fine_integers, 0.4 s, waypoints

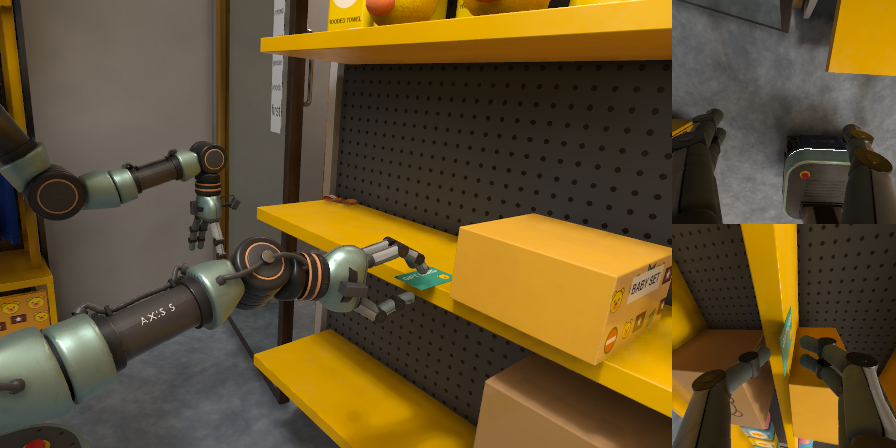R 580 -366 676, 96 -20 -18, 17 -4 98, 31, tips 0 -24 145, 12 25 146, -12 25 146. L 544 238 537, 0 0 -100, 0 -100 0, 126, tips 0 75 145, 12 -74 147, -12 -74 147. Camera 103 -757 924, 62 74 -27, 77 -63 7
57993,-36567,67617,14412,11701,9764,3141,0,-2355,14538,1151,2499,14607,-1151,2492,14610,54433,23761,53728,-31408,-19,37,12610,0,7515,14544,1152,-7410,14652,-1151,-7410,14652

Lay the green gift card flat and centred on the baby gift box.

58000,-36581,67594,14421,11701,9755,1832,0,-1560,14537,1151,1876,14606,-1151,1868,14609,54375,23779,53699,-31410,-19,24,12610,0,7516,14543,1152,-7410,14652,-1151,-7410,14652
